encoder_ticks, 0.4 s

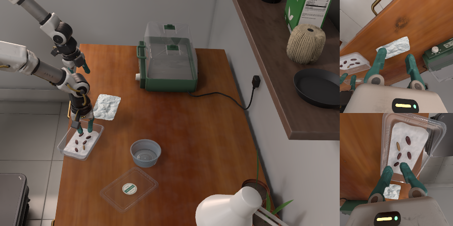R joints 7 43 23 91 -23 45 -72, 532 -100 76, 9 0 -100, -99 -12 -9, 16. L joints -1 22 5 112 -13 28 -32, 502 149 130, 31 5 -95, 70 66 26, 42. Torso joints 571. Camera 642 -1236 1141, 12 75 -65, 99 -8 9
2132,2541,2309,3082,1786,2562,1229,16,2034,2299,2105,3327,1896,2368,1687,42,571

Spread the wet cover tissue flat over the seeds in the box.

1940,2503,2197,3133,1703,2388,1527,19,2120,2341,2162,3325,1863,2255,1488,35,571
